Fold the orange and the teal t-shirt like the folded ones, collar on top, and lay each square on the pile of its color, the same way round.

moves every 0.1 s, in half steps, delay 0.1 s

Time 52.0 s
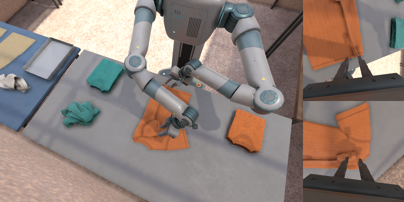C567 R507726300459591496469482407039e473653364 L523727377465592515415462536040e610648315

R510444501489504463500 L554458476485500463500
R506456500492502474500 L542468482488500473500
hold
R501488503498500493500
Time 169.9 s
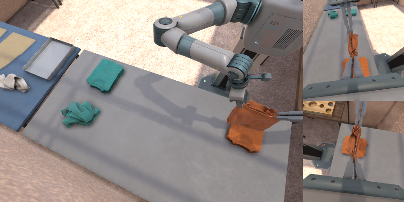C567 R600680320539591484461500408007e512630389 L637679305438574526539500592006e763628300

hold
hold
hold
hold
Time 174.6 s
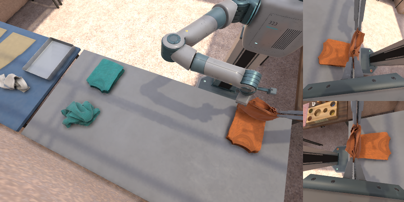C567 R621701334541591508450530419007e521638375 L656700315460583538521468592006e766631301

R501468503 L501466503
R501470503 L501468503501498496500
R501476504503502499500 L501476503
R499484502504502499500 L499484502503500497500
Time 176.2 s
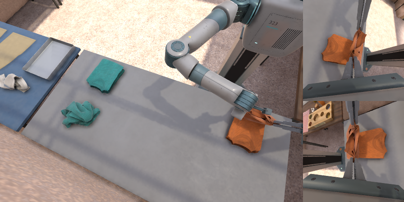C567 R616705322543588518446541427007e526643369 L651704304468584544510457590006e753632295

hold
hold
hold
hold
L499498502
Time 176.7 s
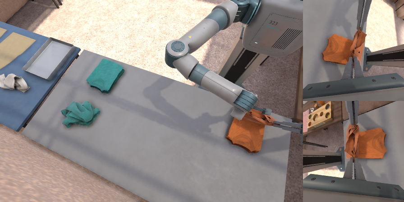C567 R616705322543589518446541427007e526643369 L651704304468584544510457590006e753632295

L499498502501500498500
hold
hold
hold
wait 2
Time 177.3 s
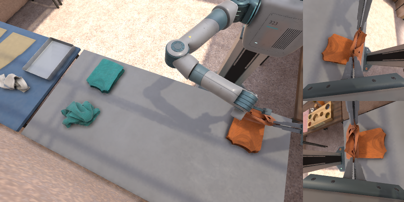C567 R616705322543589518446541427007e526643369 L651704304469584544510457590006e753631295

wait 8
R504484514497500501500 L504484514499500504500
R509470524496498501500 L509470524496502505500
R512458534491496501500 L515458532495504509500
R513456536491496501500 L516456535493504508500
R512458534491496501500 L515458532493504508500
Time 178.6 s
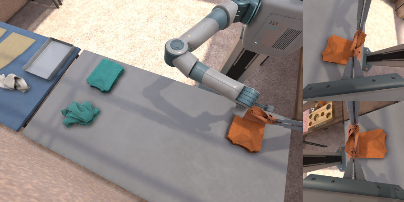C567 R617701325542589516446539425007e524639371 L652700307467584543512459590006e758630297

R511460529491496501500e492470512 L511460529493504508500
R508464526492496499500 L510464527495504509500e525484515
R508466526492496499500 L510466527495504509500e525484515
R507468523494498500500 L509468524496504507500e525488513
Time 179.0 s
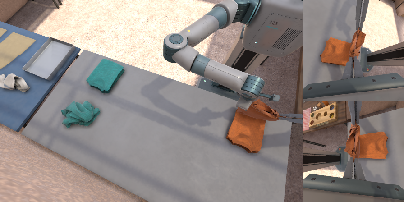C567 R619695330541590512448534422007e523635373 L654694311463584540516463591006e762627300

R508470522494498500500 L509470522496504507500
R506472519493496502500 L508472520496504507500
R505476516493496502500 L507476517496504507500
R504482512 L504482514496502505500
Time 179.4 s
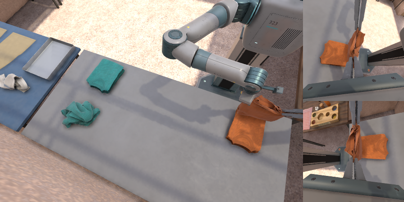C567 R620691333541591509449531420007e523632374 L655690314461583539519466592006e766626302

hold
R501494504498500499500
hold
hold
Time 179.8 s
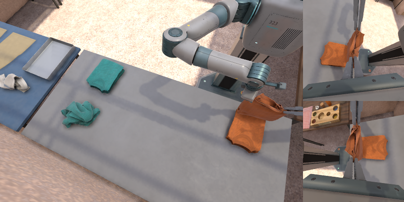C567 R621689334540591508450529419007e522631374 L656688315459583538521468592006e767626302

hold
hold
hold
hold
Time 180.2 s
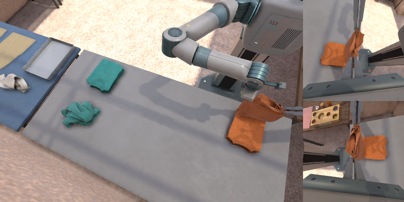C567 R621689334540591508450529419007e522631375 L656688315459583538521468592006e767626302

R498504499 L499504497
R497510495503500499500 L497510495501500498500
R497516491 L497516491501498496500
R496520488503502499500 L496518488
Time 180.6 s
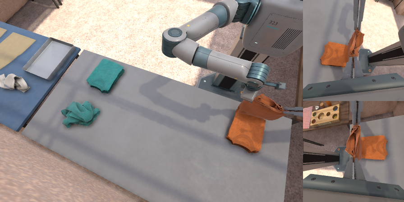C567 R621690333541591508450530419007e522632374 L656689315460583538521467592006e766627302

R494520487502502501500 L494520485
R492520487502502501500 L494520487501498496500
R492520485504502499500 L492522485503498497500
R491522482504502499500 L491522482504498495500
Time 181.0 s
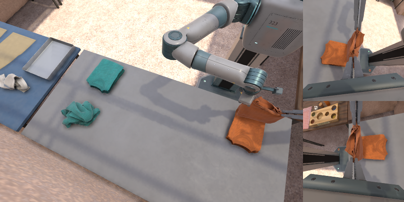C567 R620694331541591509449531420007e523634373 L655693312461583539519466592006e764628301

R490524480506502500500 L490524480504498495500
R489526477506502500500 L491524478504496493500
R489526475506502500500 L491526478504496493500e469504485
R489526475506504500500 L489528475504496493500
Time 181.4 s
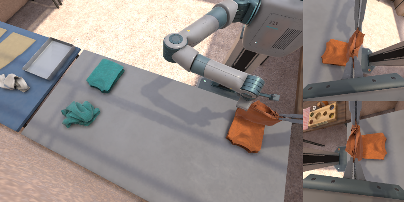C567 R618698327541590512448534422007e524638372 L653697309463584540517463591006e761630299

R489528475506504500500 L489528475504496493500
R487530475506504500500 L487528475505496491500
R488530473508504501500 L487530475505496491500
R488532473509504499500 L485532474505496491500
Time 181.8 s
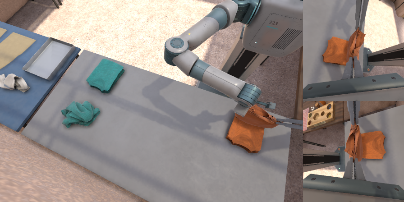C567 R616702323542590515447537424007e526641369 L651701304465584542514460591006e756631296

R488532473509504499500 L486534472505496491500
R488534473509504499500e515518482 L488534473506496489500
R488532473508504501500e516516482 L487532475506496489500
R488532473508504501500 L487532475508494490500e453514484
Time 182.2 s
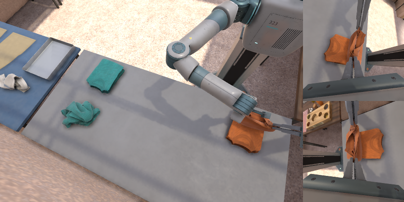C567 R615708318543588519446542427007e528644367 L649707300469584544510456589006e750634294

R488532473508504501500 L487532475508494490500
R488532473509504499500 L487530475508494490500
R489534475511504499500 L487532475508494490500
R489532475511504499500 L487532475506496489500
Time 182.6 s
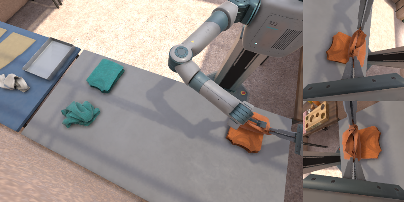C567 R613713313543587523444546431007e531648364 L647712295472584547505452588006e743636292

R489532475511506499500 L487532475506496489500
R489532475511506499500 L487532475508494490500
R489532475511506499500 L487530477508494488500
R489532477511504499500 L489532477508494488500
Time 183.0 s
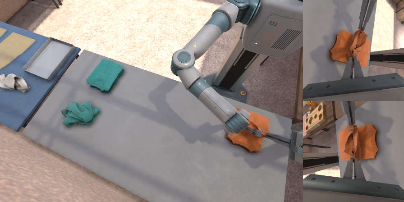C567 R611718309545585527443550435007e534652361 L645718291476583550500448586006e737639290

R489530477511504499500 L488530479508494488500
R491528478511504499500 L490530480508494490500
R490528480510506501500 L490528480508496490500
R492528480508506501500 L490528480506496489500e445522494
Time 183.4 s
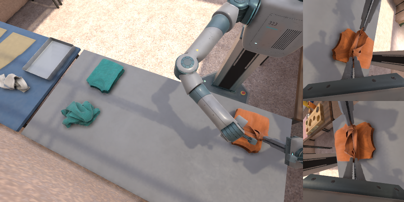C567 R609723305546583531442555440007e538656358 L644723287479582554494444583006e730643289

R492526480508504501500 L489526482506496489500e441520493
R492526480509504499500 L491528482506494489500
R494526481511504499500 L491528482508494490500
R493524483511504499500e540518475 L491526482508494490500
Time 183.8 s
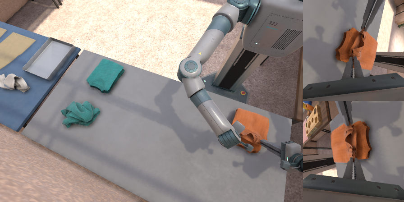C567 R608728301547581535440558444007e543659355 L642727284483581556489442580006e722646288

R493522483511504499500 L491524484508496490500
R492520485508504501500 L492522487506496489500
R495514490506504500500 L494516492505496491500
hold
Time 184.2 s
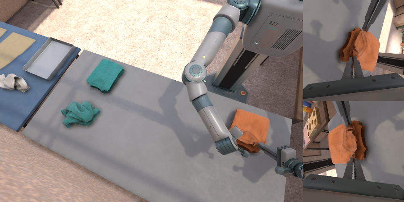C567 R607732298548579538439561449007e548661352 L641731281486579559484439577006e715649288

hold
L501500503
R501500503
hold
hold
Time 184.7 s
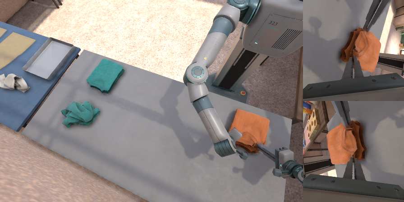C567 R607733298548579539439562450007e548662352 L640732280486579560482438577006e714650288

hold
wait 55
R499500502 L500502500
R498504499500500500504 L498504499500500500505
hold
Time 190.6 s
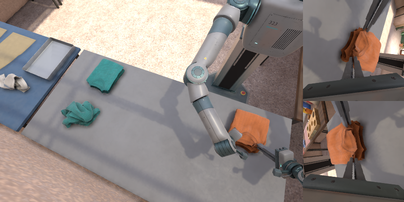C567 R607733298548579539439562450011e549662352 L640733280486579560482438577011e714650288

hold
R499498502 L499498502
hold
hold
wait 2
